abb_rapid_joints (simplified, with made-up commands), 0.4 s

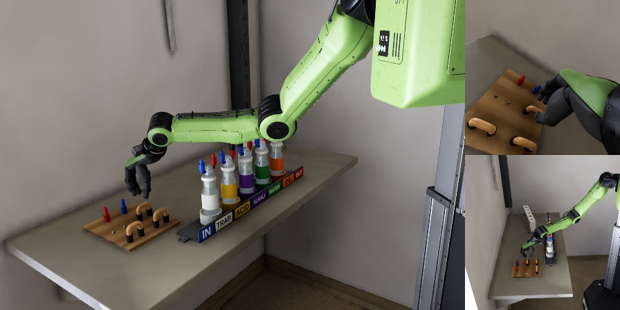R joints 25 28 64 -63 46, 574 -471 876, 0 1 -100, 62 -78 0, 25, tips 15 26 124, 23 67 125, 6 67 125, -10 40 66. Torso joints 811. Base. Camera 483 613 1344, -15 -93 -33, -98 17 -4
MoveAbsJ [24.5,27.9,64.0,-63.4,45.7], v10, fine, tool0;
g_MoveTo 25.4;
Set_thumb [15.1,26.4,124.3];
Set_index [23.2,66.8,125.0];
Set_middle [6.4,66.8,124.8];
Set_ring [-10.0,39.9,66.2];
Set_torso [811.0];
Set_base [0.0,0.0,0.0];

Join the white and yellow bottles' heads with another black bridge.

MoveAbsJ [25.4,28.4,60.5,-60.9,45.4], v40, fine, tool0;
Set_thumb [15.2,26.3,124.3];
Set_ring [-10.0,39.9,65.5];
